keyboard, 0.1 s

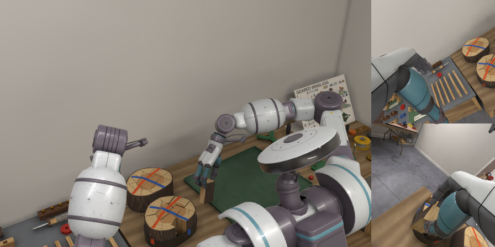R 81 1129 1400, -9 99 -13, -63 -16 -76, 43, tips 21 25 153, 30 88 155, 6 88 154. L -253 853 1063, 0 100 0, 52 0 -85, 119, tips 21 14 152, 30 -130 154, 6 -130 154. Base. Camera 1368, -1 52 86, 100 1 0

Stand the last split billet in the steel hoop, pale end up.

R> a19 f2 s18 k1 q1 x15
